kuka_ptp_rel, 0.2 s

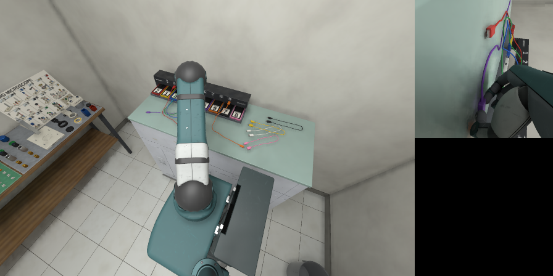R joints 64 54 125 -59 -61, 276 -486 2, -23 -73 -64, 94 -33 4, 6, tips 16 31 107, 18 60 108, 7 43 74. Torso joints 863. Base. Head -66 55. Camera -31 108 784, 23 -52 -82, -91 -41 0

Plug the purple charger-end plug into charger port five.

GRIP(0.0)
SET_thumb({thumb_x 0.9, thumb_y 8.7, thumb_z -5.6})
SET_index({index_x 2.0, index_y -9.8, index_z -5.2})
SET_middle({middle_x 0.0, middle_y -0.2, middle_z -2.6})
